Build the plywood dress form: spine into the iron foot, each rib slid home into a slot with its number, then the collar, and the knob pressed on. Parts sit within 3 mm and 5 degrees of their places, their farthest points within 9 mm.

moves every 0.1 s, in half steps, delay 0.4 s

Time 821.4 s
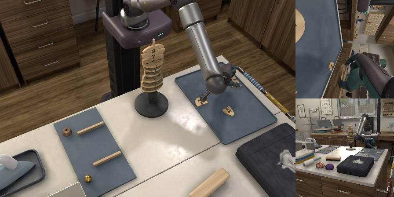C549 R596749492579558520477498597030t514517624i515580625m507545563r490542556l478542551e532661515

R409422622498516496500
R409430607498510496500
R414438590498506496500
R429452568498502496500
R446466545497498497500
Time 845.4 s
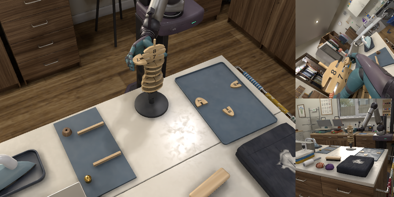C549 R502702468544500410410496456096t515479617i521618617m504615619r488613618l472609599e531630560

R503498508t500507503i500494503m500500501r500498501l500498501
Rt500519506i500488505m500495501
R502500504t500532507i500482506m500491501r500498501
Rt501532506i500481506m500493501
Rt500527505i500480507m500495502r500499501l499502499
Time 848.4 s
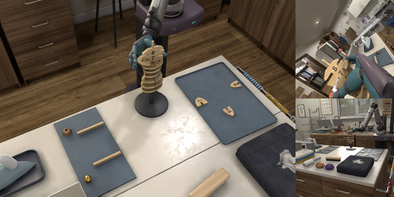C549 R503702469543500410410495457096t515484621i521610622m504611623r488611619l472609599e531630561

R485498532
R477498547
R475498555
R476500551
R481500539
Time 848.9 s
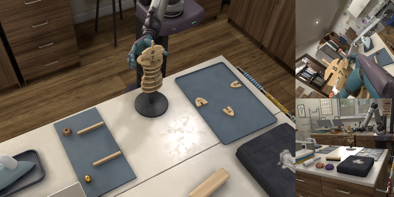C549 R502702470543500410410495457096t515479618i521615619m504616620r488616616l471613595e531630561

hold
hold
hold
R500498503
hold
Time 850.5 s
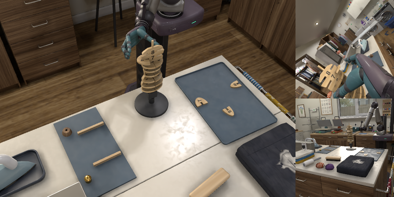C549 R495702485543500410410495457096t515485622i521604625m504607625r488608621l472605602e527628566

hold
B500496500
B500486500
B500472500
B501458500
B501447500
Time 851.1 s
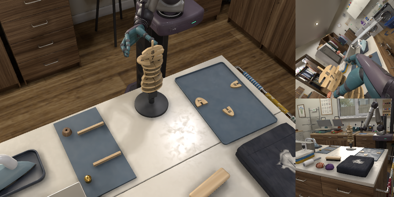C549 R494702487543500410410495457096t515488623i521604625m504607625r488607621l472604602e527627567

R496502499 B501440500
B501437500
B501439499
B501445499
B500454500
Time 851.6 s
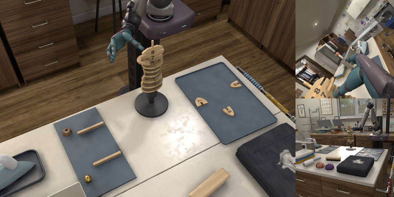C549 R478702477543500410410495457096t515488623i521604625m504607625r488607621l472604602e513627558

B500466500
B500481500
hold
hold
hold
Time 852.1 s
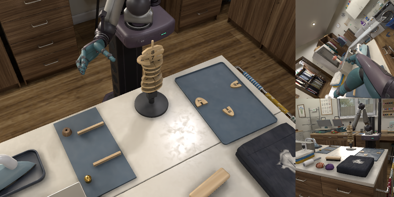C549 R453702461543500410410495457096t515488623i521604625m504607625r488607621l472604602e488627543

hold
hold
hold
hold
hold
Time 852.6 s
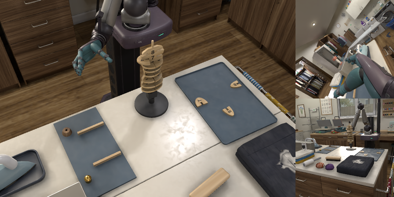C549 R452702461543500410410495457096t515488623i521604625m504607625r488607621l472604602e484627541

R503498500501494499500
R507496498503488500500
R517494493507476498500
R526490489511462499500
R536486484517448499500
R543482479521434500500
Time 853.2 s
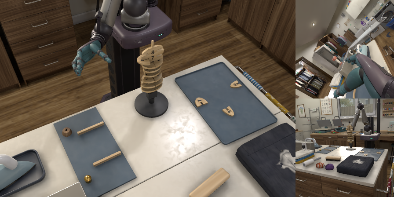C549 R451702460543500410410495457096t515488623i521604625m504607625r488607621l472604602e484627540

R547482478524426503500
R548482479524422506500
R548482479525420509500
R550482480526420510500
R550482480523420513500
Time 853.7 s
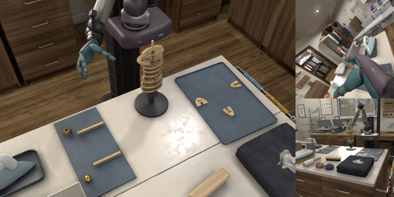C549 R457700458564506424424500435096t515488623i521604625m504607625r488607621l472604602e482626543

R553482480524418516500
R554482481519418517500
R556480483518418519500
R557482487517420520500
R559482488514422520500
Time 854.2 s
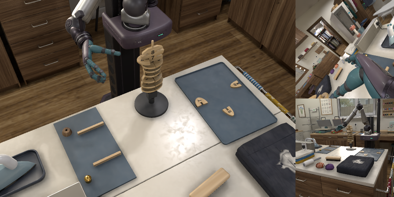C549 R467697455591517463461509408096t515488623i521604625m504607625r488607621l472604602e479628539

R558486495511430521500
R554490500508440518500
R547496507505456512500
R539500511503470508500
R525500511
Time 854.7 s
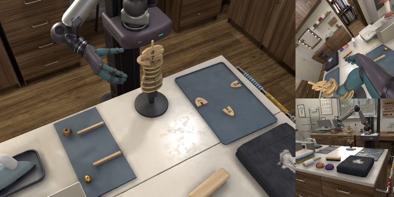C549 R479694454592531522516521404096t515488623i521604625m504607625r488607621l472604602e477634527

hold
hold
hold
hold
hold
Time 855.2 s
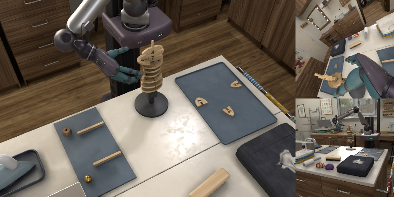C549 R487694455579537549541527413096t515488623i521604625m504607625r488607621l472604602e479637521

hold
R502500504
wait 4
R500498503m500498500
Ri498502499m500485500r500491502l500499501
Ri496501499m500453485r500467498l501480507
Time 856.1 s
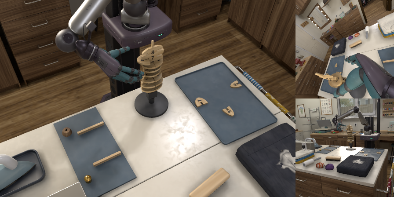C549 R488694455578537550542528414096t515488623i521604625m504607625r488607621l472604602e480637521

Ri495501499m501446465r501441474l505449498
Rm502460454r502447449l507439471
Rm502484466r499471454l504462454
Rr501494473l501488465
Rl500500485
Rr501501496l501500494
Rt500511501i500489500
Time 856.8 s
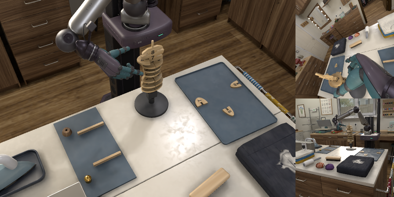C549 R488694455578537550542528414072t515488623i516602625m505548590r489546594l477550598e480637521

hold
Rt500514501i500489500
Rt500512500i500489500
Rt499512500i499488500
Rt500512500i500489500
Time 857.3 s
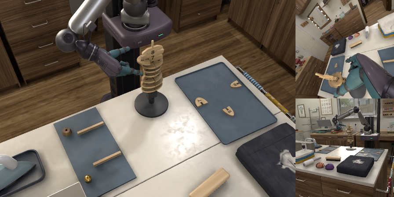C549 R488694455578537550542528414065t515491624i516599626m506544575r490540566l479539561e480637521

Rt500511500i500496500
Rt500499500
Rt500506499i500490499m500500498r500500499l500501498
Rt500503500i500497500m500500499r500500499l500500499
Rt500504500r500500501
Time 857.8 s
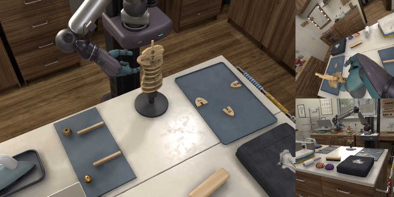C549 R488694455578537550542528414037t515510624i515580626m506544575r490540566l479539560e480637521

Rm500500501r500500501
hold
hold
R505500507
R512504511
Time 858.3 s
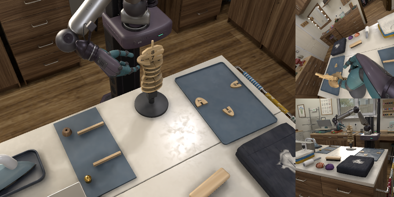C549 R488694455578537550542528414025t515519624i515574625m506544573r490540566l479539559e480637521

R519508517
R525510520500498500500
R528512523
R528512523
R528514523
R528514523
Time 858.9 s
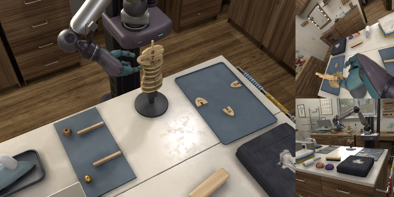C549 R489695457578537550542528414025t515519624i515574626m506544574r490540566l479539559e480637522

R527510521
R522508517
R515506513
hold
hold
